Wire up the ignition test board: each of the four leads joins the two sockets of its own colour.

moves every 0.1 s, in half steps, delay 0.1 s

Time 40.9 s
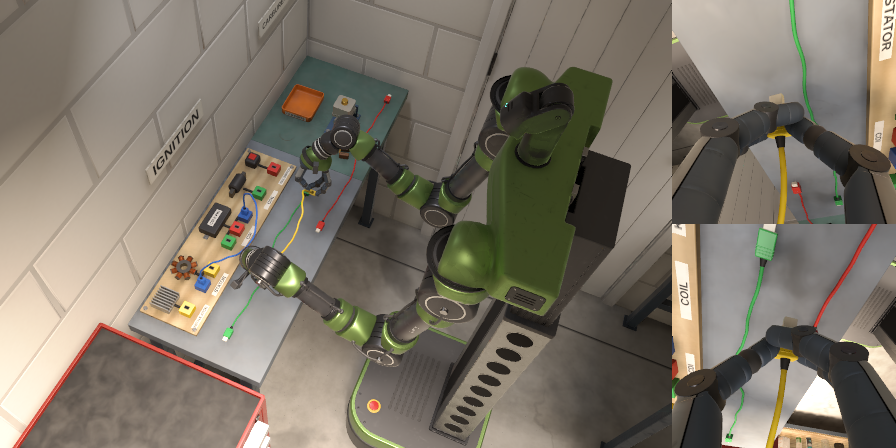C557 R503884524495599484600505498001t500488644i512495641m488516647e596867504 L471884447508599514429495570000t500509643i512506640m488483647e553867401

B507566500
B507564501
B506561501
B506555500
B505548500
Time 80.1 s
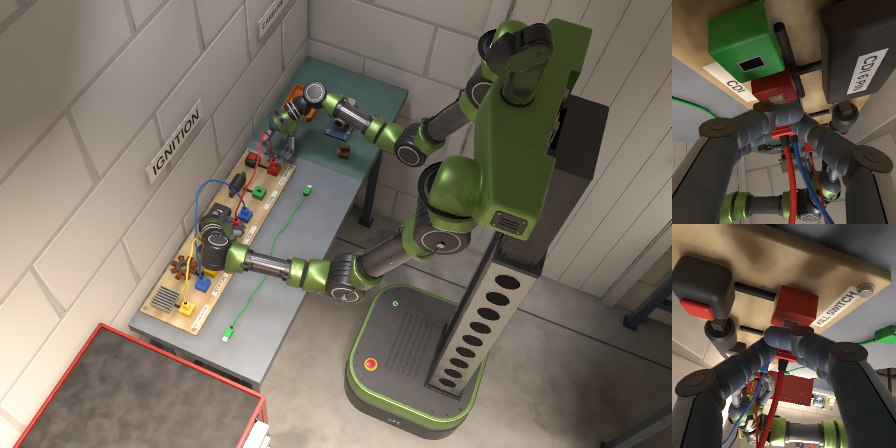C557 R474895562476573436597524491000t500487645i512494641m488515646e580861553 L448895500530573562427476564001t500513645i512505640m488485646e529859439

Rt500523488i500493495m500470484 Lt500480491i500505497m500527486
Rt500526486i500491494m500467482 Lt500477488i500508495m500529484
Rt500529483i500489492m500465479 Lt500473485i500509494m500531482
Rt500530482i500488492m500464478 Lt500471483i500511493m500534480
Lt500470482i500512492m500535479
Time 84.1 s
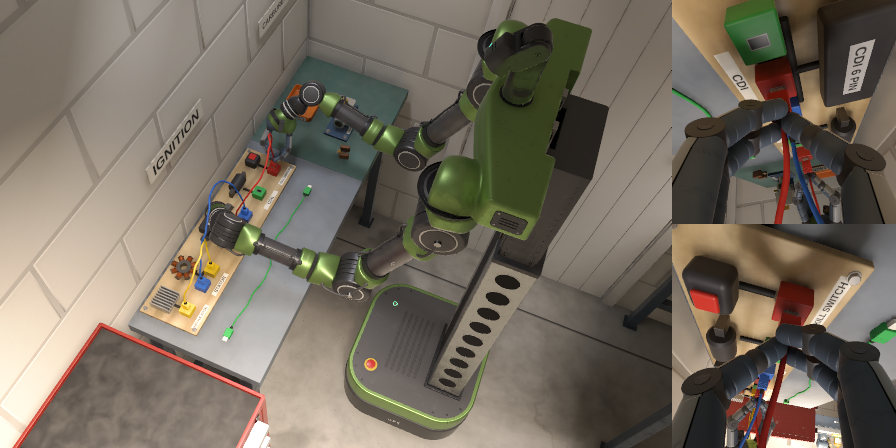C557 R474891561480587454598518492000t500494643i512502643m488507646e579862550 L449891500519586547425482564000t500508644i512493645m488492646e534861441

R510528495t500500501i500504502m500497499 L509528497m500497501
R510532495t500500501m500498499 L509532498t500503502m500496502
R507530496 Lm500495502
Lt500501501m500493503
Lm500493503
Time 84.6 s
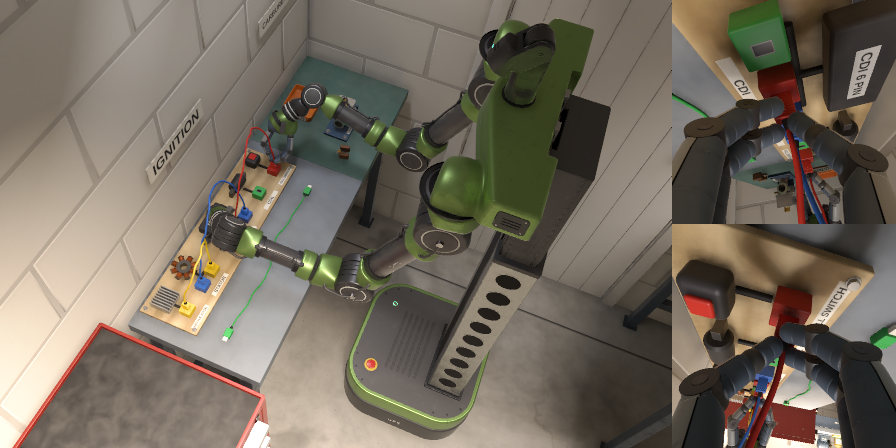C557 R474893561479586454598519492000t500490644i512506645m488505645e580862549 L449893500518586548425481563002t500512646i512491647m488494645e535861441

L506522502m500492503
Rm500499500
Lt500501501m500491504
hold
L508522502t500501501m500491504
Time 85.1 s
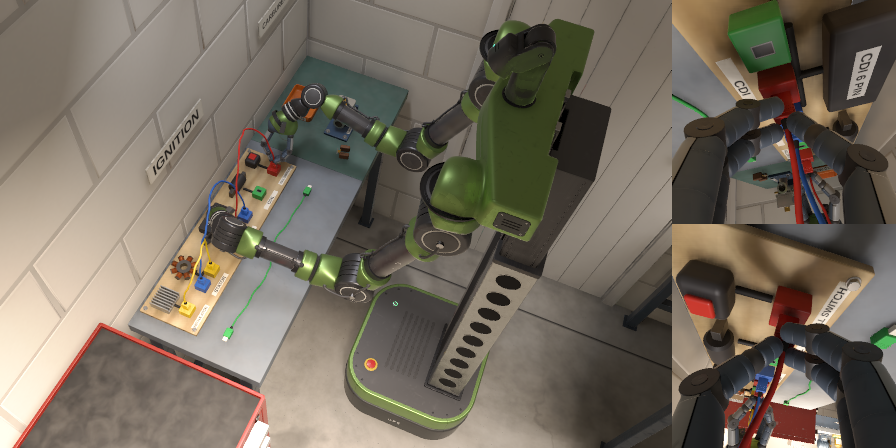C557 R475893561479586454598519492000t500490644i512506645m488505645e580862549 L449893499518586548425481563002t500511645i512491647m488493645e534861441

Lt500502501i500498500m500489504
R511512503504500495500t500501500i500502501m500501501 L504512493494500498500t500511501i500490500m500479504
R520496516507500492500t500495501i500508501m500508501 L501496477492500500500t500517501i500487500m500473504
R543480517514500489500t500489501i500514501m500515501 L516480461484500504500t500518501m500470503
R575464508522498488500t500489501i500514501m500517502 L543460446477500508500t500514500m500490500
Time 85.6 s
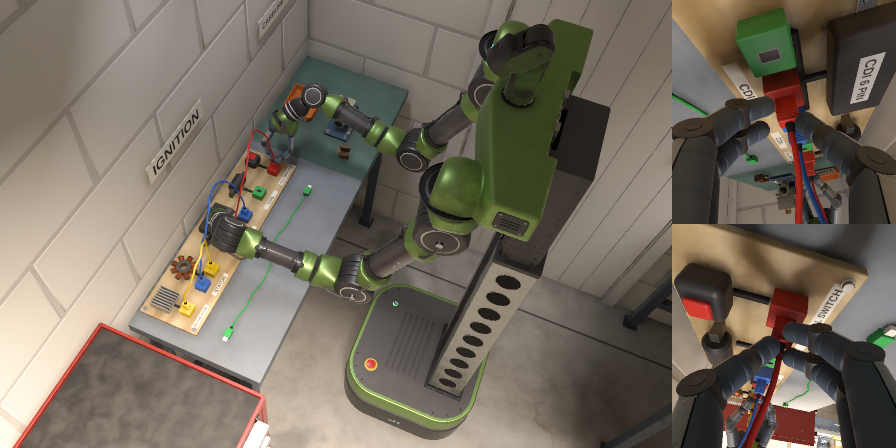C557 R476893562481587455598517492004t500487645i512510646m488507645e580862549 L449893497518587546425483564026t500522646i512482647m488476649e535862440

R597456490531498486500t500490501 L574454441467500513500t500502499m500505498
R610460475538498484500t500495500 L593460440462500516500t500496500m500510499
R599474476541500481500t500498500 L586474444457502516500t500494500m500508499
R579486486544500480500m500501500 L564486454456502516500
R554496500544500478500t500501500 L537494461453500517500
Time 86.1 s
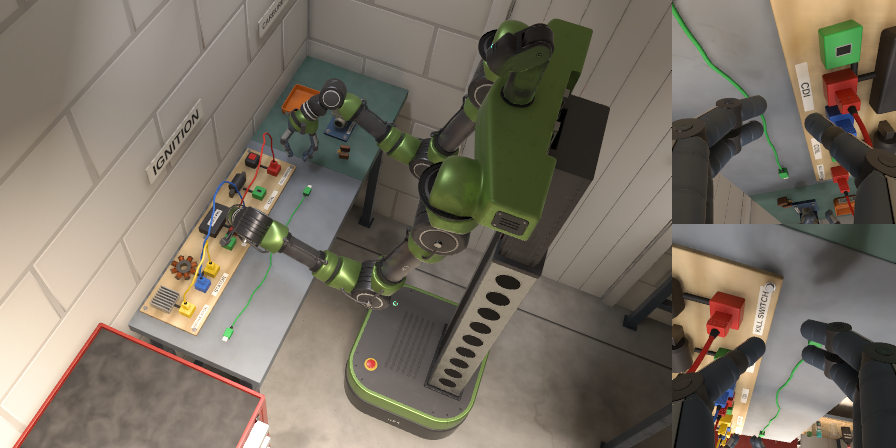C557 R495886561490597477599509496028t500476645i512522646m488522647e590867543 L463886486509597524426491567030t500525646i512478647m488477647e546866438

R539500510546498478500 L519498466453500517500
R530500517546498480500 L510500467453500517500t500499500
R527500521546498480500 L503502468455500518500
R525502522546500480500 L501504469454500520500
R523506521546500480500 L499504468454500520500
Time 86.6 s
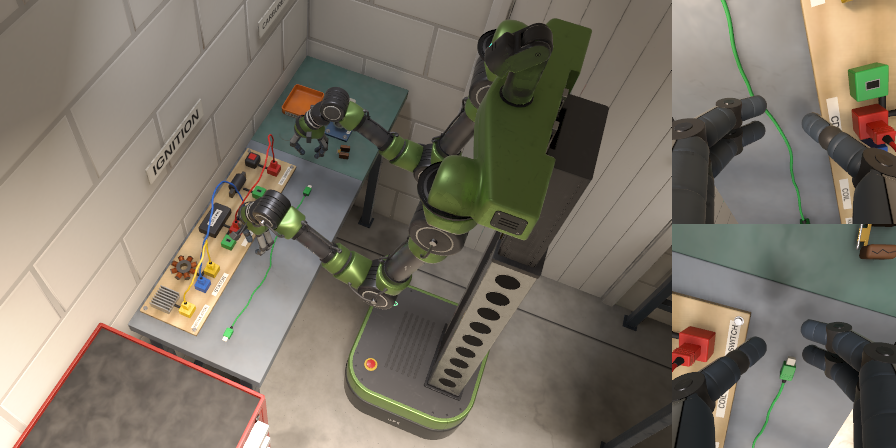C557 R502886564504600508600496497028t500477645i512522646m488522647e593867539 L466887478498600492427504568028t500523646i512478647m488478647e551867440

R520508523546500480500 L499506470452500519500
R518508524546498480500 L497508470452500519500
R520510525546498480500 L497512470452500519500
R520512523548498481500 L499512470454500520500
R522514523548500481500 L499514470454500520500
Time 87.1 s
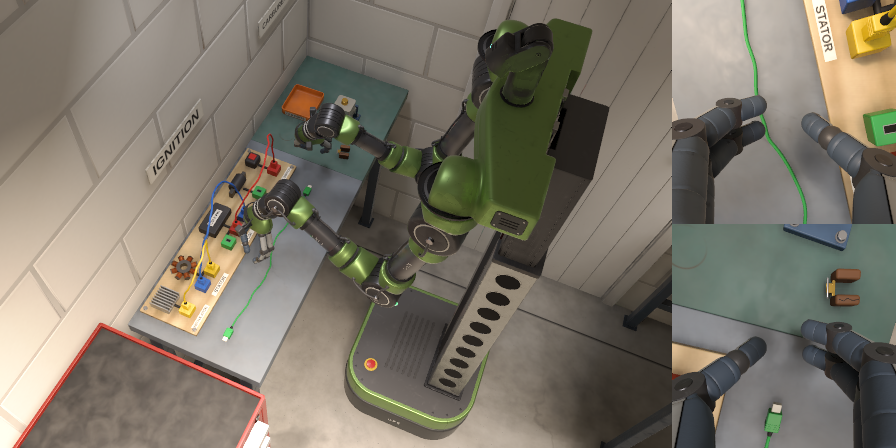C557 R506888570517591539599484495028t500477645i512522646m488522647e593868536 L464888471485591460425516564028t500523646i512478647m488478647e554868441

R522514523548500481500 L499514470454500520500
R522516523546498480500 L497516470452500519500
R520516523546498480500 L497516470453500517500
R519516520541498483500 L498516472457500516500
R516512517536500486500 L499512477464502514500
